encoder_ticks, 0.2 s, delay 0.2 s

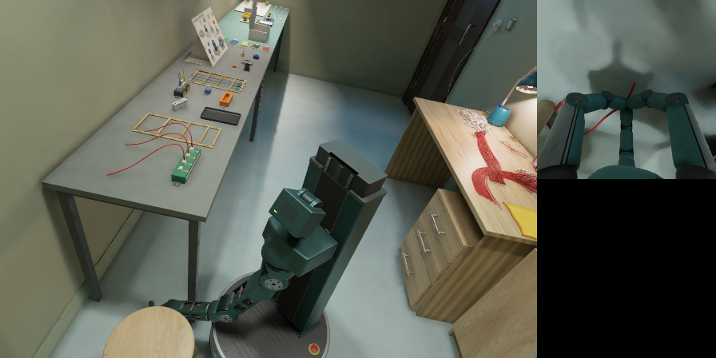R joints 45 18 55 10 -34 165, 406 -309 32, 0 0 -100, -81 59 0, 2, tips 0 -9 137, 9 5 137, -8 5 137. Torso joints 53. Base. Camera 619 427 1620, -54 -56 -62, -79 59 16
2558,2255,2669,2161,1665,3925,2,0,-9,137,9,5,137,-8,5,137,53,0,0,2048

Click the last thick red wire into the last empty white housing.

2565,2248,2751,2190,1582,3874,0,0,-2,133,1,0,132,-1,0,131,53,0,0,2048
